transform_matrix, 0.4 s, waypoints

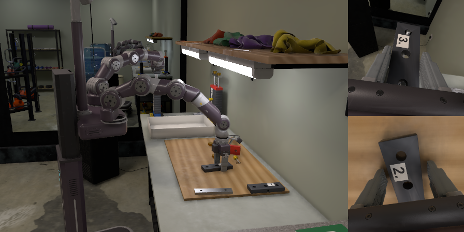R 525 -440 28, -1 1 -100, -14 -99 -1, 70. L 601 609 389, 24 83 -51, 96 -28 -1, 50. Base. Camera -273 -1617 662, 40 88 -26, 91 -42 0
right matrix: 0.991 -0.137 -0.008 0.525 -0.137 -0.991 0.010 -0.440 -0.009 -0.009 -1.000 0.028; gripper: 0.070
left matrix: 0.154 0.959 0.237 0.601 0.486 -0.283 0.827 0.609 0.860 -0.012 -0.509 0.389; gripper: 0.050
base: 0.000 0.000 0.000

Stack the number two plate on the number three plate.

right matrix: 0.991 -0.137 -0.007 0.524 -0.137 -0.991 0.011 -0.441 -0.008 -0.010 -1.000 0.028; gripper: 0.030
left matrix: 0.151 0.959 0.239 0.600 0.478 -0.282 0.832 0.607 0.865 -0.011 -0.501 0.390; gripper: 0.039
